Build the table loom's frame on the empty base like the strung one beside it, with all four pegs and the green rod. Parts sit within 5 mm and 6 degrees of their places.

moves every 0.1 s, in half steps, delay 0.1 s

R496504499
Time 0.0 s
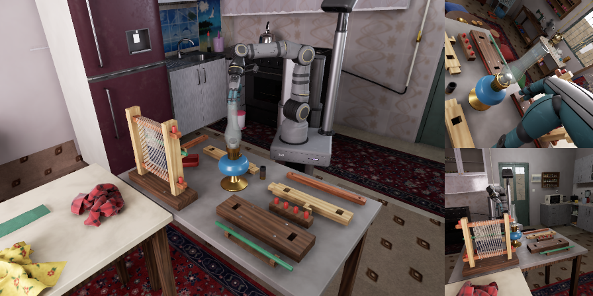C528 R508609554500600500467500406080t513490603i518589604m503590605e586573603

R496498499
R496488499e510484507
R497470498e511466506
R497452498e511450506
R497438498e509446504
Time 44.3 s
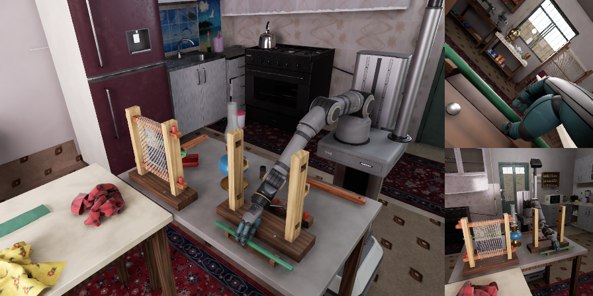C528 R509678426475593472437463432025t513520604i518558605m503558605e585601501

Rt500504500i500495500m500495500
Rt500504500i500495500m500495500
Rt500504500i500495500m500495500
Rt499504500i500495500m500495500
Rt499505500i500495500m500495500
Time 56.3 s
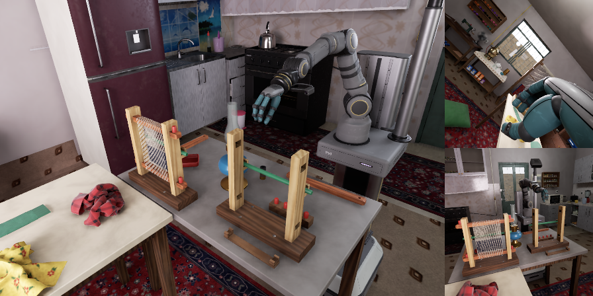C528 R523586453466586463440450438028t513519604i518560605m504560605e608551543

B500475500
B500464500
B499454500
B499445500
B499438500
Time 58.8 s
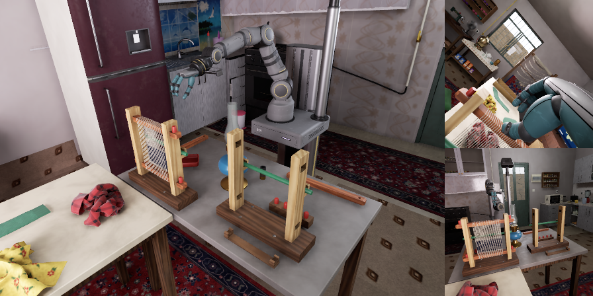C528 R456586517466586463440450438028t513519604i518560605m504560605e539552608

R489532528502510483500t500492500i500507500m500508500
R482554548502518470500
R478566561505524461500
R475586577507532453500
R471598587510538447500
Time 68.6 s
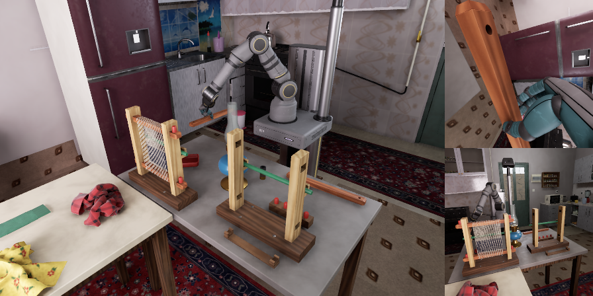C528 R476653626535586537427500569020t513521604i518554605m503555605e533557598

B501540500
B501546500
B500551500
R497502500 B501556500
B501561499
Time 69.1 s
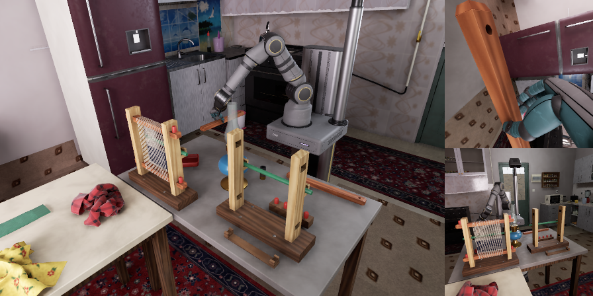C528 R492653611535586537427500569020t513521604i518554605m503555605e548557584

B501565499
B500569500
B501572500
B502577499
B502578499
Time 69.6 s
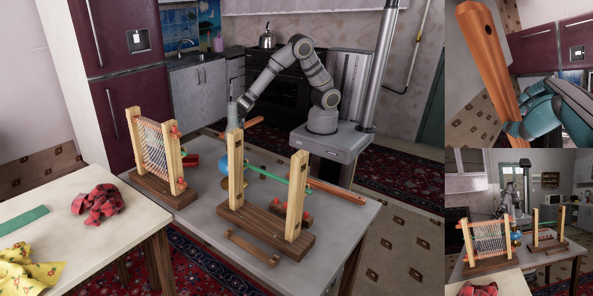C528 R516653587534586537427500569020t513521604i518554605m503555605e572557561

B501579500
B501580500
B500580500
B500580500
B501579500
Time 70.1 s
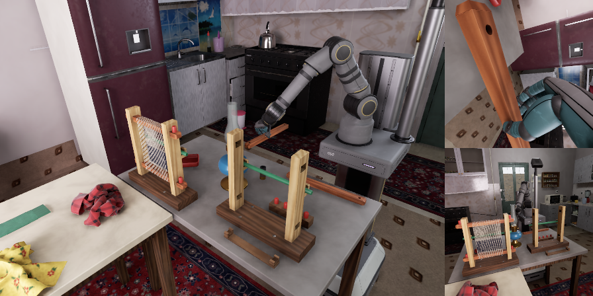C528 R544653561535586537428500569020t513521604i518554605m503555605e601556534

B501578500
B501575499
B501572499
B501569500
B501566500
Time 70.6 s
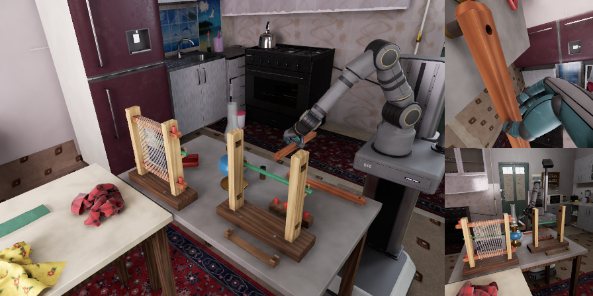C528 R572653535535586536428500569020t513521604i518554605m503555605e628556508

B501561500
B501556500
B501551500
B500546500
B500539500
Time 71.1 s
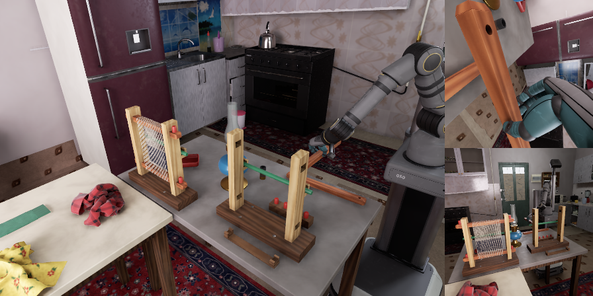C528 R592653515535586537428500569020t513521604i518554605m503555605e650556487

B500533500
B501526500
B501520500
B500513500
hold
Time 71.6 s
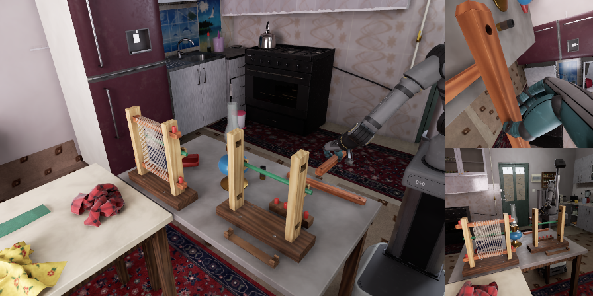C528 R602653505535586537428500569020t513521604i518554605m503555605e661556477

hold
hold
Rt500520494m501492497
hold
hold
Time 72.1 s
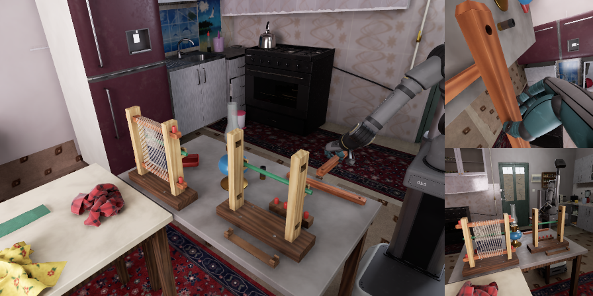C528 R603653505535586536428500569020t512521604i518554605m503555605e662556476

hold
R489504482500492500500
R475506462500482500500
R459510435499468502500
R449514415499458502500
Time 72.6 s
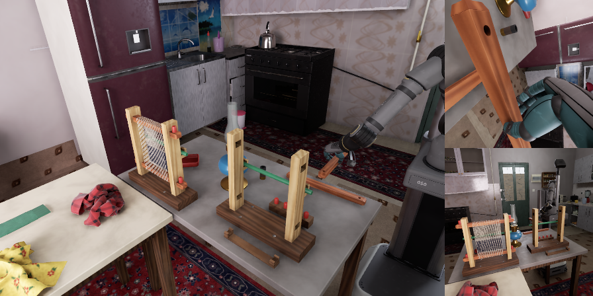C528 R601654502533586538424500565020t512521604i518553605m504555605e662557475

R442516390497446503500
R441518371499440502500t503520494i499487496m500492496
R444516355499434502500
R452516346499432502500
R463514342499432502500
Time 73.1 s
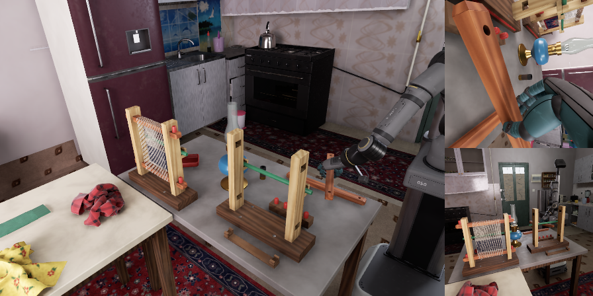C528 R588657477514587547405500530020t513521604i518554605m504554605e660559469

R473514340499434502500
R485514341502436501500e498514469
R495514339502436501500
R508512339502436501500
R518510340502436501500
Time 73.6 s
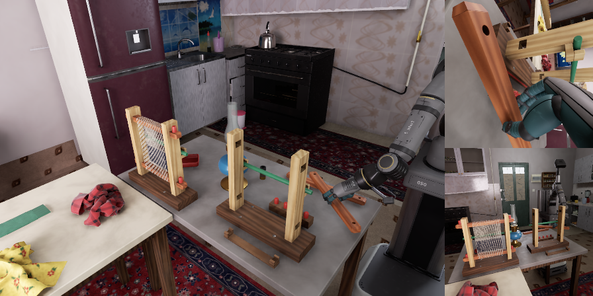C528 R583659444491587549401499483020t513521604i518554605m504554605e659563461

R529510342503436503500
R538510344503438503500
R543510351503440503500
R542510358504444501500
R522508378504456501500
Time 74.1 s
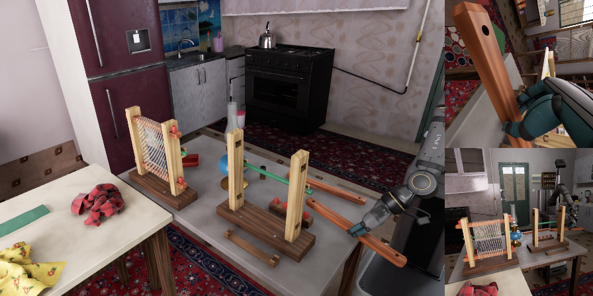C528 R589661411469585542419499442020t513521604i518554605m504554605e660566453

R498506402502470501500
R473502428500484500500
R458502447
R458502463
R467502474
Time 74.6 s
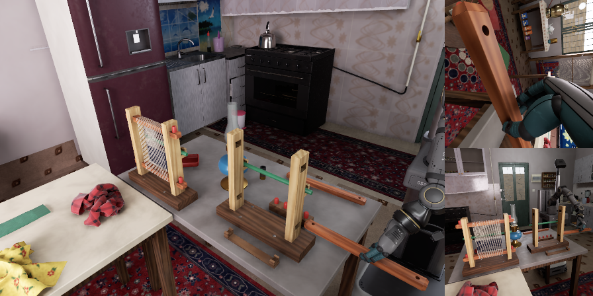C528 R587662393462585537430500428020t513521604i518554605m504554605e658573447

R481500486499498502500
hold
hold
hold
hold
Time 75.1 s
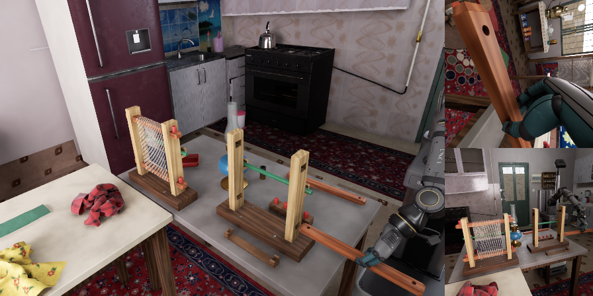C528 R583661390461585536431499428020t513521604i518554605m504554605e656576446

R499502502
R500502503
R500500503
hold
R502500501
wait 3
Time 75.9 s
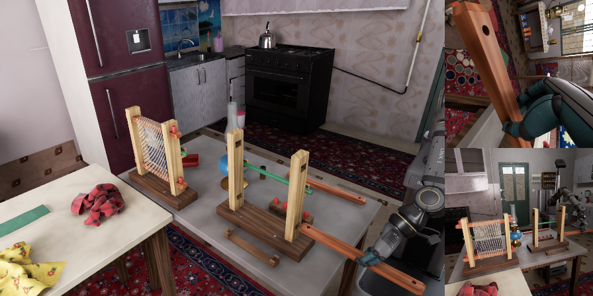C528 R584661390461585536431499428020t513521604i518554605m504554605e656576446

R499502502
R495502503500500497500
R490502505
R488502508498500496500
R488502508
R489502509m500494497
R489502509
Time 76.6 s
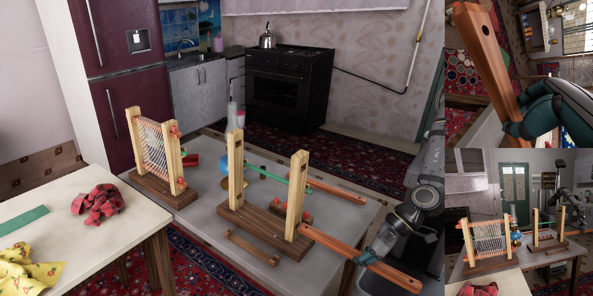C528 R582661391463586536431500428020t513521604i518554605m504554605e655576447

R489502509
R488502511
R488502511
R489502512
R491502511
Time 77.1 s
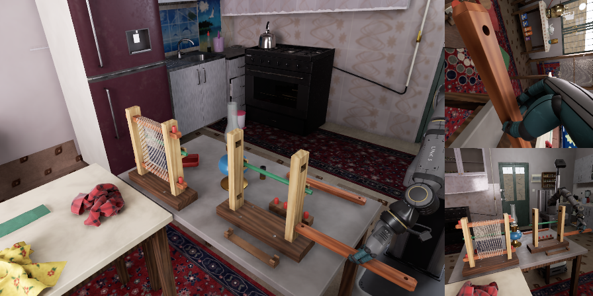C528 R580662393463586536431500428020t513521604i518554605m504555604e654576448

R493500508
hold
hold
hold
hold
hold
